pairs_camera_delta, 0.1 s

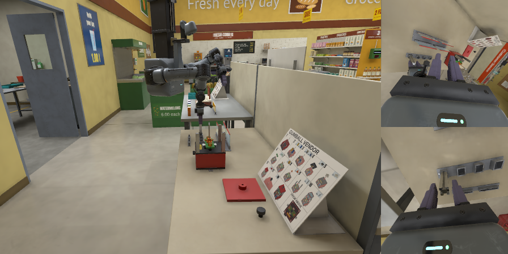R 82 -41 1734, 3 95 32, 0 32 -95, 37. L 267 -343 1678, 17 95 -26, 20 -29 -94, 20. Base. Camera 631, -3 -95 -32

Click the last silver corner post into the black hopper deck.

R: position x=+0 y=+1 z=+0 rotation rx=+0.0 ry=+0.0 rz=-0.1 grip=-37 | L: position x=+0 y=+0 z=+0 | base forward=+0 left=+0 turn_left=+0.0
